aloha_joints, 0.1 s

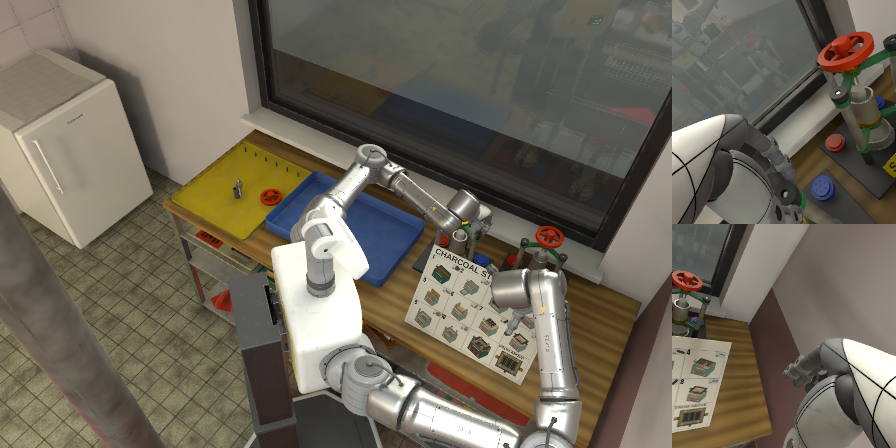R joints 81 66 -40 116 -104 101 -117, 534 -178 1254, 0 0 -100, 100 0 0, 104, tips 9 -10 133, 25 112 135, 6 113 135, -11 113 131. L joints 60 63 -63 120 44 -92 98, 656 284 1038, 0 -2 -100, -87 -50 1, 24, tips 15 -32 135, 26 -71 136, 6 -72 136, -11 -43 71. Torso joints 774. Base. Camera -107 -751 2407, 17 65 -74, 96 -27 -1
[1.044, 1.106, -1.092, 2.086, 0.775, -1.606, 1.703, 0.23, 0.015, -0.032, 0.135, 0.026, -0.071, 0.136, 0.006, -0.072, 0.136, -0.011, -0.043, 0.071, 1.421, 1.144, -0.690, 2.031, -1.811, 1.770, -2.039, 1.00, 0.009, -0.010, 0.133, 0.025, 0.112, 0.135, 0.006, 0.113, 0.135, -0.011, 0.113, 0.131, 0.774, 0.000, 0.000, 0.000]

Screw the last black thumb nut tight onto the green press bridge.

[1.023, 1.160, -1.088, 2.105, 0.771, -1.449, 1.507, 0.18, 0.015, -0.036, 0.133, 0.026, -0.070, 0.136, 0.006, -0.069, 0.134, -0.011, -0.043, 0.070, 1.422, 1.145, -0.690, 2.033, -1.810, 1.771, -2.037, 1.00, 0.009, -0.010, 0.133, 0.025, 0.112, 0.135, 0.007, 0.113, 0.135, -0.011, 0.113, 0.131, 0.774, 0.000, 0.000, 0.000]
